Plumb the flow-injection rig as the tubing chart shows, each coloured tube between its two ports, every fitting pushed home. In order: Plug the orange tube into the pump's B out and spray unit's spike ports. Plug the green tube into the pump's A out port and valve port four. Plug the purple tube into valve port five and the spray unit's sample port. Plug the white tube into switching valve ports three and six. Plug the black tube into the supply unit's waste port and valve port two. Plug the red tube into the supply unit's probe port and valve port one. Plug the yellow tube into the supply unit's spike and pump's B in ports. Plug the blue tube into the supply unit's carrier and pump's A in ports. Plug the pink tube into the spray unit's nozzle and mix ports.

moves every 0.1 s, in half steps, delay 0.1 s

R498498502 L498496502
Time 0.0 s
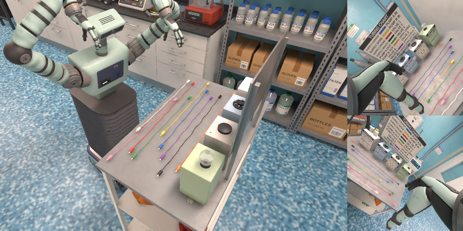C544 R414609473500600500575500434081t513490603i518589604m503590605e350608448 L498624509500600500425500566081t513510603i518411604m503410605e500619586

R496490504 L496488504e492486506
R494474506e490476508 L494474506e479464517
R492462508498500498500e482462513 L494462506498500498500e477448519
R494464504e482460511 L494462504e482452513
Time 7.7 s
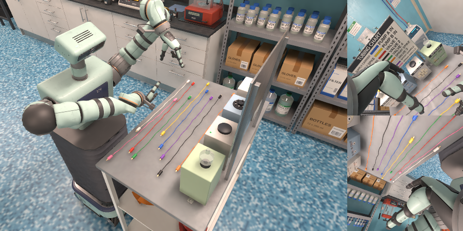C544 R485653449570481569479587545060t513489603i513588604m505537563e402616366 L498617449500600500416500555060t513511603i513412604m505464563e482607529

R579500467570594572500
R563502466574592570500e532516515
R549508466578590567500e531516517
R535512469580588561500e530518515
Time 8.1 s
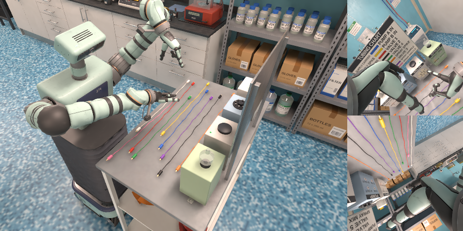C544 R503656439599513501494537593060t513489603i513588604m505537563e410620369 L497617449500600500416500555060t513511603i513412604m505464563e482607529

R521518473580586557500e530520515
R509522478578584553500
R497528480572584548500
R483538475563586544500e523514517
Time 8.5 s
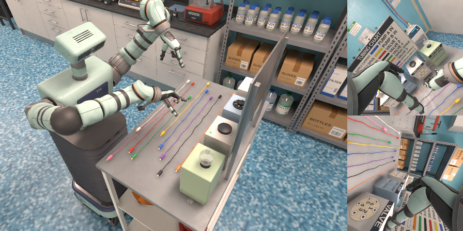C544 R507664432569564467551489585060t513489603i513588604m505537563e416624373 L497617449500600500416500555060t513511603i513412604m505464563e482607529

R471544469549586542500e523516517
R461548463535586537500e519508519
R455546459521584533500e515500521
R449538458509578526500e517502523
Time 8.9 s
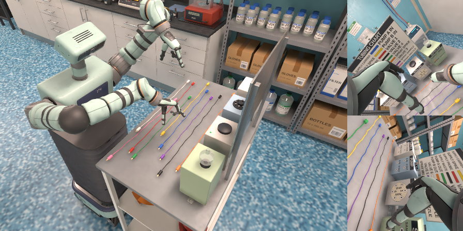C544 R499676425521591464595490531060t513489603i513588604m505537563e420626376 L497617449500600500416500555060t513511603i513412604m505464563e482607529

R449528460501570520500e513502518 L496498500
R451518464495564516500e513500520
R455510469492556512500e513500520
R461504473490548506500e511502516
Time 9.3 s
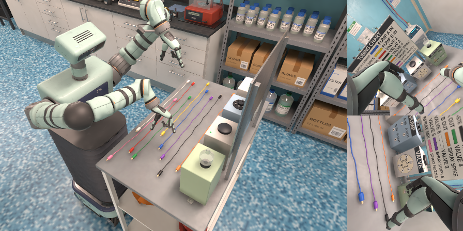C544 R486683415486592462597505475060t513489603i513588604m505537563e423626381 L497617449500600500416500555060t513511603i513412604m505464563e482607529

R467500477488540504500e510504512
R473496481488532502500e510502514
R479494483488526502500e508498514
R482494487490520500500e506502508
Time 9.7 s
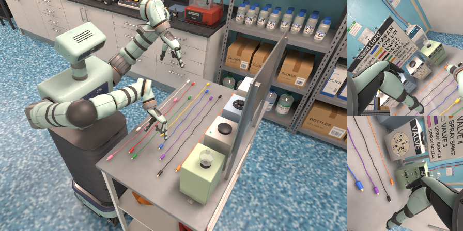C544 R481683411476588460588503453060t513489603i513588604m505537563e424626382 L497617449500600500416500555060t513511603i513412604m505464563e482607529

R486494492492514500500e506504506
R490494494494508500500e506504506
R494494496496504500500e502504500
hold
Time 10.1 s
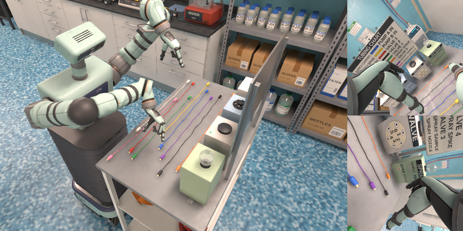C544 R478682410472586458583500445060t513489603i513588604m505537563e425625384 L497617449500600500416500555060t513511603i513412604m505464563e482607529

hold
hold
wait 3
R494496500
hold
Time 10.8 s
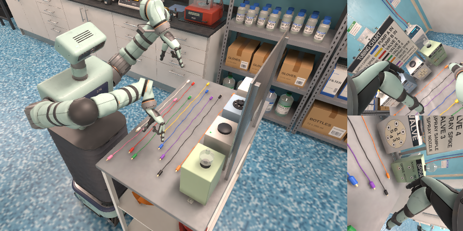C544 R478682409471586458583500444060t513489603i513588604m505537563e425625384 L497617449500600500416500555060t513511603i513412604m505464563e482607529

hold
Ri500499500 L498498502i500501500
R500498498t500506501i500494501 L506506508502500498500t500494501i500506501
R502502496t500509499i500489494 L517518519t500491499i500511494
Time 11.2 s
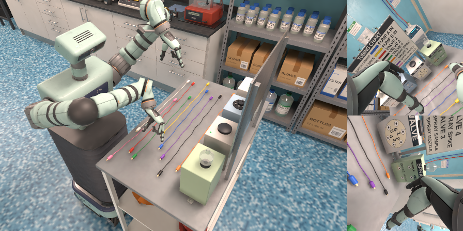C544 R478682409471586458583500444059t513490603i513586605m505537563e425626384 L498618450500600500416500555059t513510603i513414605m505464563e482608529

R504504496t500511495i500490490 L533534531504500498500t500489495i500510490
R506506494t500513489i500492489 L545546543506500496500t500487489i500508489
R508510492t500512488i500493489 L552554552508500494500t500488488i500507489
R510512492t500512491i500490494 L556558556508500494500t500488491i500510494
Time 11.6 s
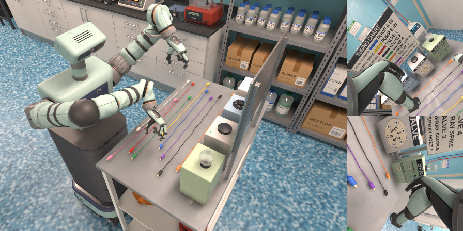C544 R479683408471586458583500444040t513502600i513573597m505537563e426627384 L505625456502600503416500555040t513498600i513427597m505464563e485613536

R510514490t501511495i501490496 L558560556508500494500t501489495i501510496
R512514488500500498500t501510498i501491499 L558560556510500494500t501490498i501509499
R516518487t501505499i501495500 L558560556510500494500t501495499i501505500
R519520485i500495500 L558560556508500494500i500505500
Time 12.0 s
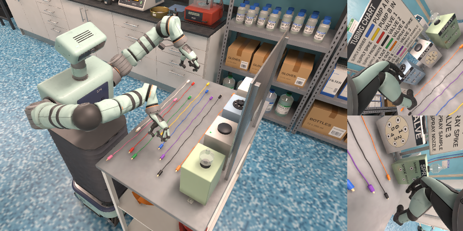C544 R483687406472586458583500444021t514516591i514562591m505537563e427631383 L519640470506599510416500555021t514484591i514438591m505464563e487623547

R519522485i500497500 L558560556508500494500i500503500
R519522485t500501500 L558560556508500494500
R519522485t500503500 L558560556508500494500t500497500
R521522485t500501499i501497499 L558560556508500492500t500499499i501502499
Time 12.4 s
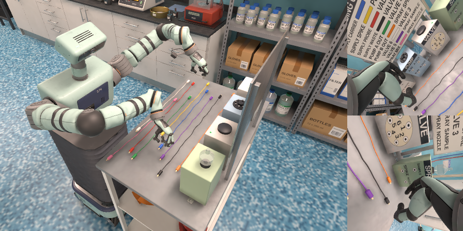C544 R488693403472586458583500444016t514518590i514558592m505537563e429637382 L533654482510598516417500555016t514482590i514443592m505464563e485631556

R521522485t500507498i501492497m500500498 L558560556508500492500t500492498i501508497m500500498
R519524485t500501500i500499500m500500499 L558560556508500494500t500499500i500501500m500499500
R519522483t500501501i499502501e508538498 L558560556508500494500t500494499i500505499m500500499
R521520483m500500501e508538500 L558560556508500492500t500501501i499496502m500500501
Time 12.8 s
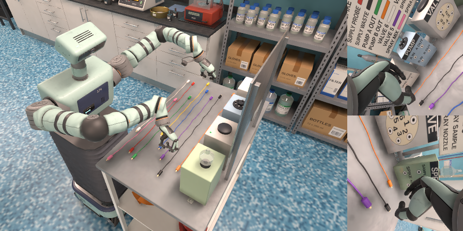C544 R494699399471586458583500444010t514523590i515554590m505537561e432646382 L549670497515596523417499555010t514477590i515446590m505464562e482637562

R519520485e508536502 L558560556508500492500
R516520487i500501500e508530504 L558560556508498494500
R516518487500500498500 L560560556508498494500i500498500
R516518487 L560560556508500492500
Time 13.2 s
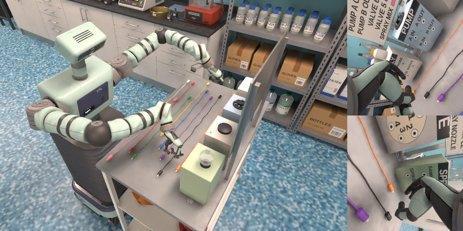C544 R498703396471586458583500444013t514522591i514557592m505537562e433650382 L561683509518594529416499555011t514478590i514444592m505464562e483640563

R514516488 L558560554508500492500
R512514488 L560558552508500492500e527518477
R512512488 L563556544508500492500e531520469
R510510490 L565552532508500492500e537526459
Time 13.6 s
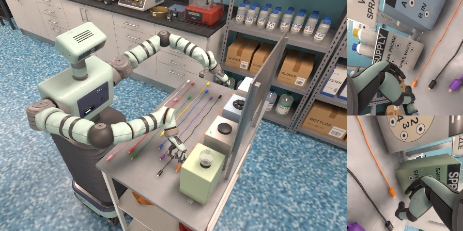C544 R502708394472586458583500444013t514522591i514557592m505537562e434655383 L576697522522591535416499555012t514478590i514443592m505464562e486643560

R508510492 L567546520508500492500
R506506494 L564538510508500492500
R502504494 L548528504506500494500
R500502496 L532514499504500494500
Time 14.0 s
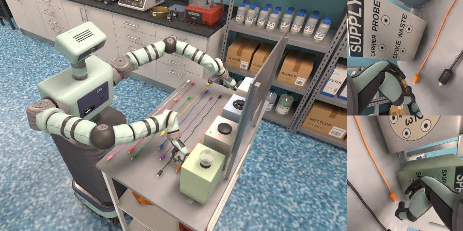C544 R505711392472586458583500444013t514522591i514557592m505537562e434657385 L591709528526588541417499555012t514478590i514443591m505464562e494650551

L514504496
hold
hold
hold
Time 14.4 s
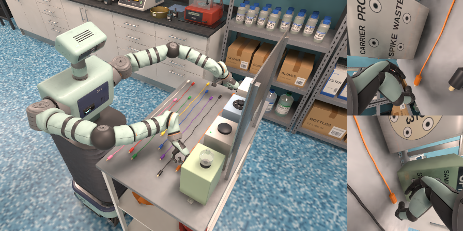C544 R506711391472586458583500444013t514522591i514557592m505537562e434658385 L596711528528586542417500555012t514478590i514443591m505464562e497653547

hold
hold
L494494498
L492490496
hold
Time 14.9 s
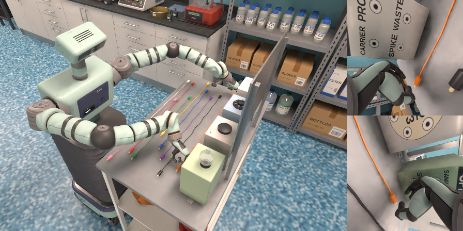C544 R506711391472586458583500444013t514522591i514557592m505537562e435658385 L596711528528586542417500555012t514478590i514443591m505464562e497653547

hold
hold
R496512500t500501500 L496512498
R494526498i500499500 L496526498i500501500
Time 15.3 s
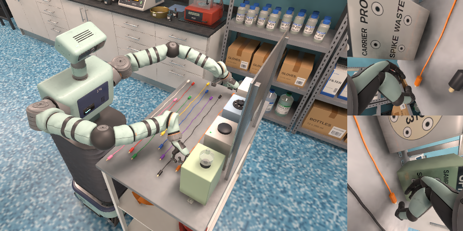C544 R505711391472586458583500444013t514522591i514557592m505537562e434658385 L595711528528586542417500555012t514478590i514443591m505464562e497653547

R494528498 L496528498500498500500
R496524498 L496526498
R496520500 L496522498
R494518500 L494518500
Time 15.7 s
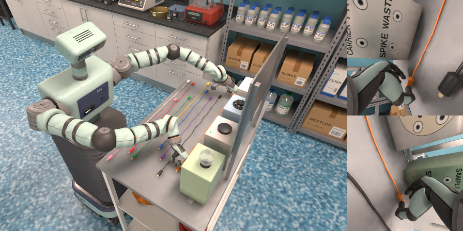C544 R505718391472586458583500444012t514522591i514557592m505537562e435662385 L595717527527586543416500554012t514478590i514444591m505464562e498655546

R496510500 L494508500
hold
Lt500499500
L498502500
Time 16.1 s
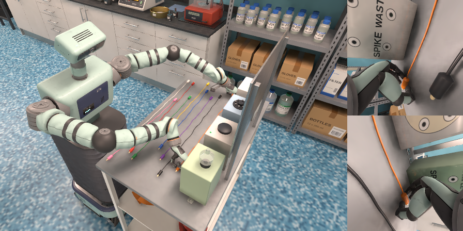C544 R505720391472586458583499444011t514523590i514557591m505537562e435663385 L595720527528586542416500554012t514478590i514443591m505464562e498657545

Rt501501500i500498500 Lt500498500i500502500
Rt501504500i501495500 Lt501496501i501504501
hold
R496502500 Li501504501
Ri500496501 Lt500498500i500505500
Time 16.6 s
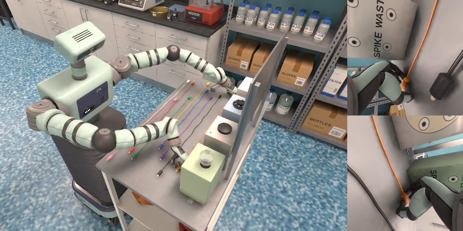C544 R505720391472587458583499444006t514526590i515553591m505537562e435663385 L595720527528586542416500554007t514474591i515446591m505464562e498657545

Ri500496501 Li500505500
Rt500497501 Lt500503500i500505500
Rt501500500i500499500 Lt501501500i500501500
Rt501505498i501496498m500500498 Lt501496498i501504498m500500498
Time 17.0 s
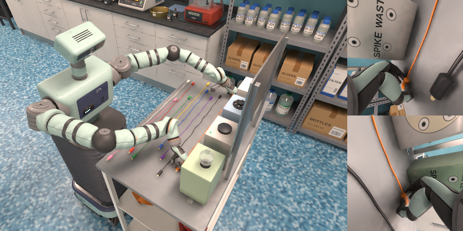C544 R505720391472586458583499444005t514526590i515551591m505537562e435663385 L595720527528586542416500554005t514475590i515450591m505464562e498657545

Rt501510496i501492496m500500497 L496502500t502490496i502507496m500500497
Rt502510496i502491496 Lt502489495i502509496
Rt502510496i502491496m500500497 Lt502490496i501509497m500500497
Lm500500497
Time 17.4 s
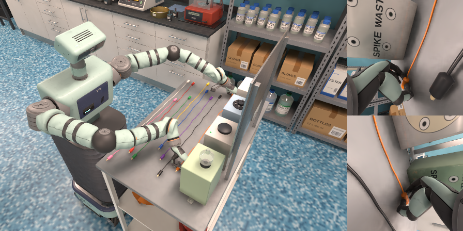C544 R505720391472586458583499444002t514528589i516550590m505537559e435663385 L595720527528586542416500554002t515472589i516451590m505464560e498657545

Ri501491496m500500497 Li501509496
Ri501490496 Lm500500497
R496500502 L496498500
R492486506m500500498 L490486504
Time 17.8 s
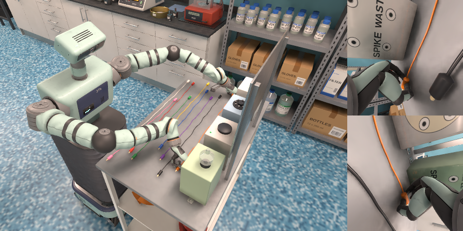C544 R505720391472586458583499444002t515529589i515550590m505537556e435663385 L595720527528586542416500554002t515472589i515451590m505464556e498657545

R486470510 L482468505m500500498
R482454513500496500500t500508496i501492496m500500498 L474446505500502500500t500492497i501508497
R479448517500492500500t500504498i501495498m500500498 L464432505500508500500t500496498i501505498m500499498
R484460511502482500500 L458428497500518500500t500495498
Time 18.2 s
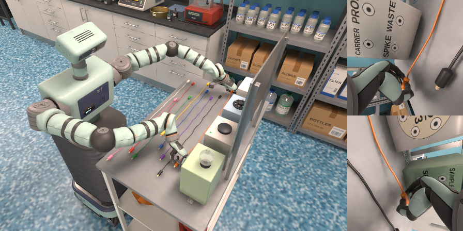C544 R503713394473586458584500446002t515528590i515549591m505537554e434659383 L592712528528586542417500556002t515472590i515451591m505464554e496653550

R490480506502474500500t500505498m500501498 L458430489500528502500t500493497i501507496
R496490502500468500500t500505498 L459430481500532502500t501492496i502508496m500499499
R498494502500466502500t500504498i500496498 L457432477500536502500t501491495i502509495
R498496502502466502500 L457442473500536502500t501490495
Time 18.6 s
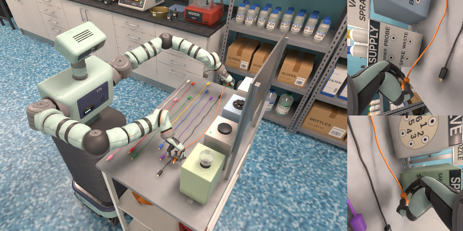C544 R502709395483587453594500465003t515528590i516549591m505538552e430656377 L583697525536586536431500572003t515472590i516451591m505462553e488646559

R498494502502464500500 L457458465500536504500t501489495i501510494
R496494500502464500500 L458478453498538504500
R496494500502464500500 L460496443498538502500
R498494500502464500500 L462510439500538502500
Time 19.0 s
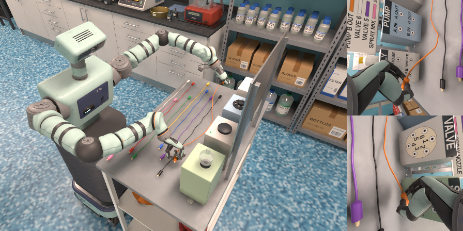C544 R502708396497587451600501496003t515527590i515549591m505538552e425658368 L573690514544587522457499590002t515472590i515451591m505462552e483643564

R498494500502464500500t500505498 L462516437500538502500
R498494500502464500500 L462516435498536502500
R496496500502466500500 L464516437498536502500e517504483
R496494500502466498500i501495498 L464514439500538502500e521506479
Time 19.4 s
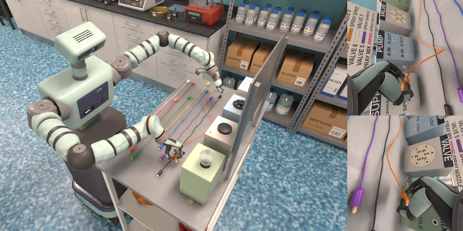C544 R503708396509587452598501520003t514528590i515549591m505538552e421659364 L567694502548587511480499598002t515472590i515451591m505462552e484644563

R496494500502464500500i501496498 L464514439500536502500e521510479
R498494500502464500500 L464516439498536502500t500493498i501508497e523512477
R498494500502464500500t501506498i501495497 L464514437500536502500t500496499i501505498
R496494500502464500500t501505498i501496498 L464514439500536502500t500495499
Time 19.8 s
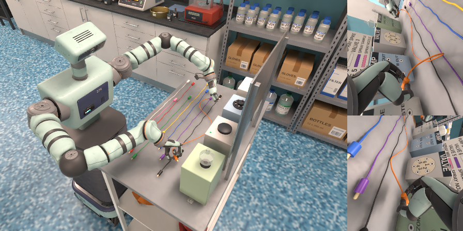C544 R503707396523588458587501549003t514528590i516549591m505538552e414661358 L559699485548588496512498599003t514472590i515451591m505462552e489645558

R496496500502464500500t501506498i501495498 L464516439500536502500
R498494498502464500500t500505498i500496498 L464516437500538502500
R500494498502464500500t500506498i500495498 L466516437498536502500
R500494496502466500500t501507497i501493497 L470516441498532502500
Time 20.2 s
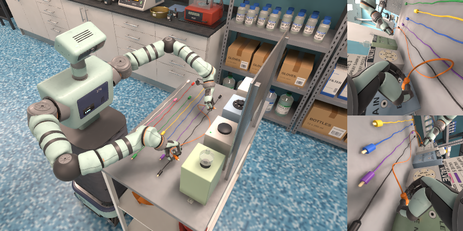C544 R503706396532588466572500569003t515528590i515549591m505538552e412661356 L552703473544588484536499593003t514473591i516451591m505462552e493649553

R504496494502468500500t501508496i502492496 L478514445500528502500
R518502487500476500500t501509495i502491495 L498514450500520500500
R531508479500486500500t501510495i502491495 L517514457500512500500t501494497
R533510477500492500500 L527512467500506500500t501493497i501507497
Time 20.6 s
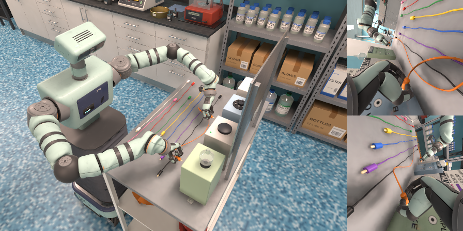C544 R507707394538589474557500582003t515528590i516549591m505538552e411664356 L550707461539589476553500585003t514473591i516451591m505462552e498654544

R527508481t501511495i501490494 L525508479t501491496i501508496
R512502490 L512502490t501490495i502509495e509522478
Lt501492496i502507496
Rt501507497i499492496 Lt501495498i501505498
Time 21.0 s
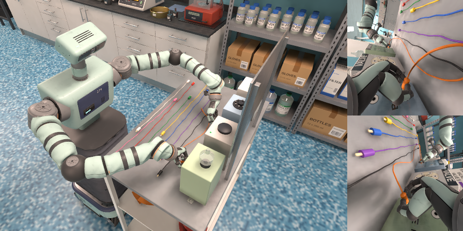C544 R512709391539589475554500584002t514529589i518549591m505538552e415667359 L555709457539589475554500584003t514472590i517452591m505462552e502659537

Rt501504499i498495498 Lt500495498
hold
Li500505497
L498498500
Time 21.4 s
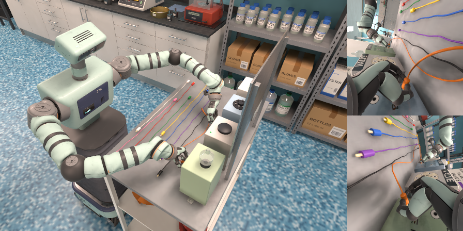C544 R512709391539589475555500584003t515528590i515549591m505538552e415667358 L555709457539589475554500584003t514472591i516451592m505462552e502659537

hold
hold
R500496496 L500496498498500498500
R506496492500498498500 L506494494498498498500
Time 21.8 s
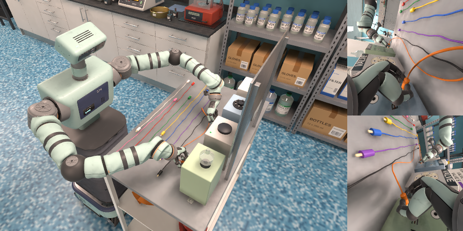C544 R512709391539589475555500584003t515528590i515549591m505538552e415667358 L555709457539589475554500584003t514472591i515451591m505462552e502659537

R508496494 L506494492498498498500
R506498494500498500500 L506494492498498496500
R504496494 L504496494
R504496496 L502496496
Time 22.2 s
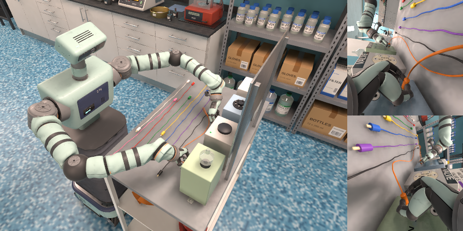C544 R515709389539589476553500585003t515528590i515549591m505538552e416667360 L557709455541587474553500585003t514472591i515451591m505462552e502660536

R504496496 L502496496
R502496494 L504496494
R500496496
Lt501494498i501506497
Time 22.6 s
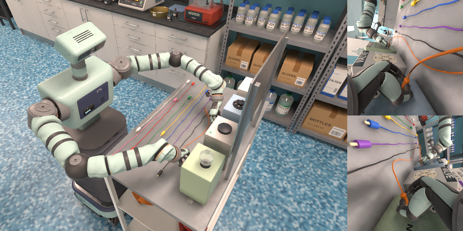C544 R516708389540589476553500585003t515528590i515549591m505538552e417668361 L558709454541587474553500585003t514472590i515451591m505462552e503660534

Rt500507497i501494497 Lt501493497i501507496
Rt500508496i501493496 Lt501494498i501506497
R498498498500498498500t501511495i502490495m500500501 Lt501492497i502508496m500500501
R498500498498492496500t501517491i503485490e502502502 L498496500500508500500t502487493i503512492e502518488
